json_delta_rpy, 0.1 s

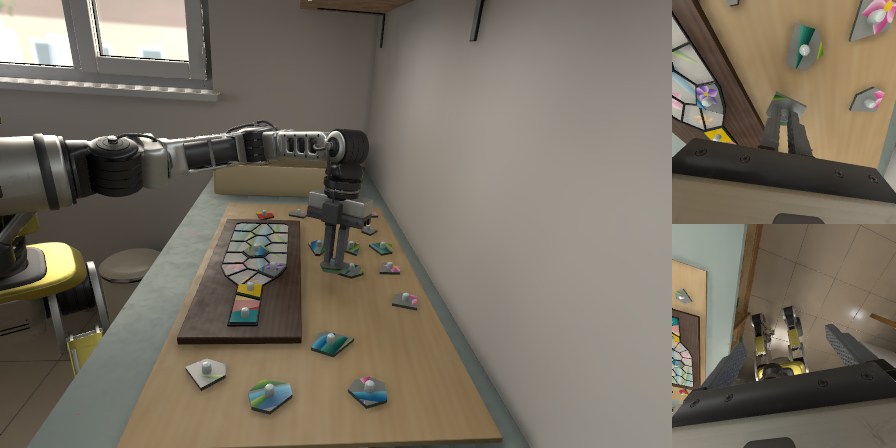R 320 -118 331, 0 0 -100, 0 -100 0, 110. L 329 529 79, 6 -10 -99, 88 47 1, 12. Base. Camera 848 118 431, -72 57 -39, 60 80 7

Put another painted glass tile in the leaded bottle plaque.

{"left": {"position": {"x": -29.0, "y": -3.6, "z": 0.1}, "rotation": {"roll": -0.1, "pitch": 0.0, "yaw": -7.4}, "grip": 0.00}}
